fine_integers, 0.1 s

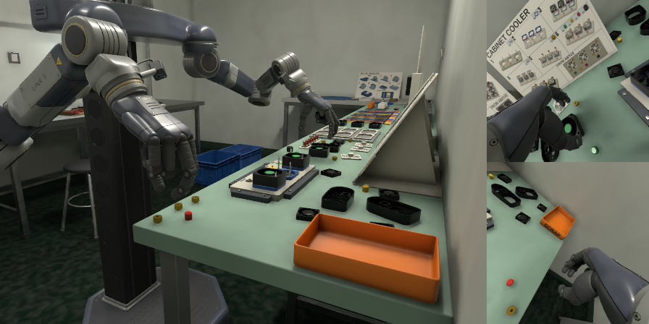R 450 -415 100, 0 0 -100, 100 0 0, 23, tips 15 28 124, 24 66 126, 6 66 125, -10 40 66, -22 39 59. L 487 245 80, 1 0 -100, -100 -5 -1, 72, tips 15 -3 124, 24 -90 125, 7 -90 125, -10 -40 66, -21 -39 59. Base. Camera 775 -791 267, -45 85 -26, 88 47 0
45011,-41478,9999,-22209,-22209,52,2334,1521,2767,12426,2393,6618,12564,644,6584,12546,-971,4039,6610,-2167,3939,5925,48716,24526,7959,-22759,21598,-59,7176,1481,-348,12423,2382,-9021,12529,652,-9026,12528,-966,-4015,6590,-2148,-3902,5946,0,0,0

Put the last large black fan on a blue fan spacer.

45014,-41489,10002,-22212,-22208,58,2341,1489,2759,12435,2370,6629,12534,642,6628,12539,-972,4042,6648,-2136,3892,6006,48747,27857,7137,-22825,21529,-59,7183,1485,-334,12422,2377,-9065,12526,647,-9073,12529,-971,-4019,6570,-2140,-3893,5897,-10,10,2
